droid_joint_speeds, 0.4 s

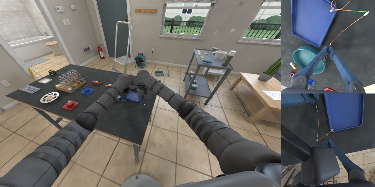R joints 58 13 -50 70 95 -127 28, 629 -99 53, 2 4 -100, 84 -54 0, 0. L joints 59 -2 -48 53 62 -112 -30, 694 42 30, 23 10 -97, -95 24 -20, 0. Camera 102 -13 633, 73 -11 -67, -15 -99 0

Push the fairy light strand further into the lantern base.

[0.00, 0.00, 0.00, 0.00, 0.00, 0.00, 0.00, 1.00, 0.00, 0.00, 0.00, 0.00, 0.00, 0.00, 0.00, 1.00]
